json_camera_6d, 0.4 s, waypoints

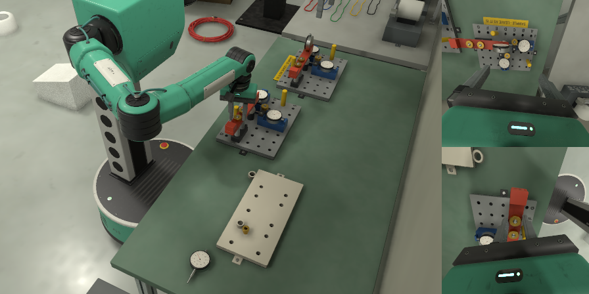R 55 -103 1383, 0 71 71, -99 -12 12, 32. L 394 -524 1594, 0 71 71, 53 -60 60, 110. Base. Camera 1028, 0 -71 -71
{"right": {"position": [0.055, -0.103, 1.383], "rotation": [-0.170, 0.696, -0.698, -0.985, -0.121, 0.120], "gripper": 0.032}, "left": {"position": [0.394, -0.524, 1.594], "rotation": [-0.846, -0.376, 0.377, 0.533, -0.598, 0.599], "gripper": 0.110}, "base": [0.000, 0.000, 0.000]}

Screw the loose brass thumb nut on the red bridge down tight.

{"right": {"position": [0.055, -0.108, 1.376], "rotation": [-0.066, 0.704, -0.707, -0.998, -0.048, 0.045], "gripper": 0.032}, "left": {"position": [0.394, -0.524, 1.594], "rotation": [-0.846, -0.376, 0.377, 0.533, -0.598, 0.599], "gripper": 0.110}, "base": [0.000, 0.000, 0.000]}
